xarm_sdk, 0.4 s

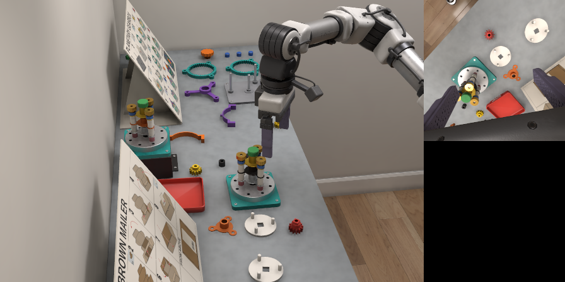R 650 -97 1053, -1 0 -100, 50 87 0, 110. Base. Camera 900 930 1740, -9 -83 -55, -99 12 -3
arm.set_servo_cartesian([649.9, -96.7, 1053.2, -180.0, -0.6, 150.1])
arm.set_gripper_position(850)
base.move(0.0, 0.0, 0.0)

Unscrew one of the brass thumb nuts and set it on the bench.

arm.set_servo_cartesian([641.0, -148.0, 1037.1, -179.7, -0.5, 132.5])
